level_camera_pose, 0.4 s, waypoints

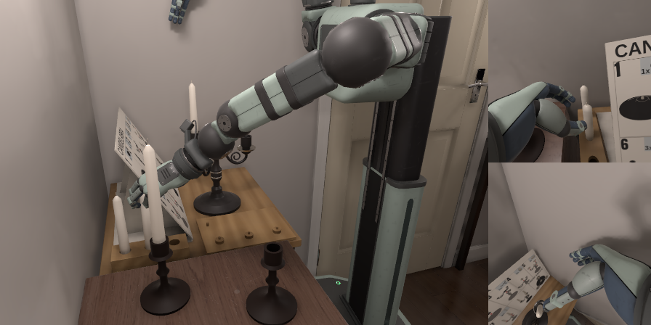R -195 -25 1070, -25 89 -39, -36 28 89, 81, tips 13 -10 103, 18 89 104, 3 90 105, -11 90 102. L -203 340 642, -39 80 46, 76 0 65, 38, tips 12 -14 105, 20 -64 106, 5 -65 105, -8 -33 56. Base. Camera 515, 0 38 93, 100 1 0
R451494517475589461464528589081t500500500i500500500m500500500r500500500 L449585411461580546576500565038t500500500i500500500m500500500r500500500 B500500500

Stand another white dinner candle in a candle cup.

R451494518 L447590414461580546576500565038t500499500i500501500m500501500r500500499
